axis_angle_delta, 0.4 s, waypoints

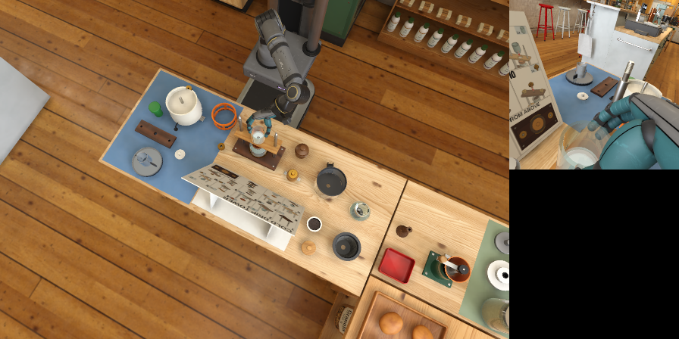R 538 176 193, 52 8 -85, 17 -99 1, 47, tips 13 9 105, 17 69 105, 3 68 106. Base. Camera 953 410 1346, -23 -15 -96, -45 89 -3

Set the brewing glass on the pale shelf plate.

position: 0.0 0.0 -0.1; rotation: 0.94 -0.25 0.23 0.1; gripper: 5.3; thumb: 0.1 -0.4 0.0; index: 0.0 0.2 0.0; middle: 0.0 0.4 0.0
base: 0.0 0.0 0.0
